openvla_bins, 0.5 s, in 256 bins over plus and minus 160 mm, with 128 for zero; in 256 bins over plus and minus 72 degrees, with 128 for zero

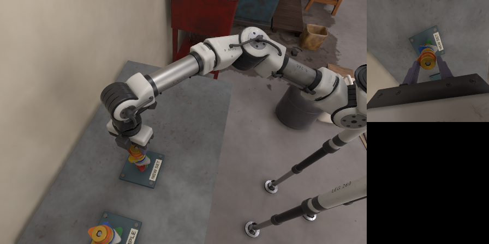R -143 77 639, -4 54 84, 91 37 -19, 44. Base. Camera 753, 4 -54 -84

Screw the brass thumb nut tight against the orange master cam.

128 128 128 129 109 99 105 128 128 128
